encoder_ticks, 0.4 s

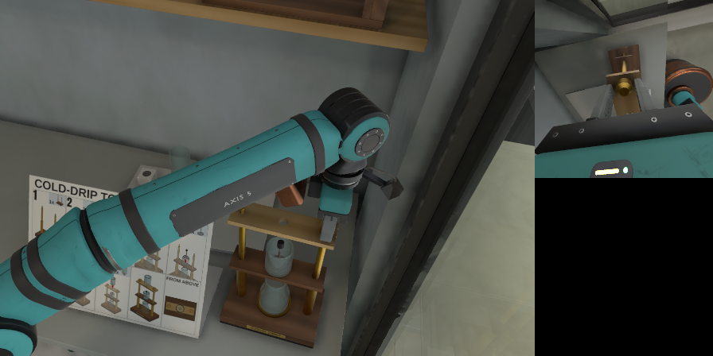R joints 46 19 59 0 102 -142, 597 -547 1120, 0 0 -100, -99 -11 0, 37. Camera 96 -566 1691, 70 19 -69, 31 -95 5
2567,2262,2719,2050,3207,431,37

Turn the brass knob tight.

2568,2264,2716,2050,3210,286,18
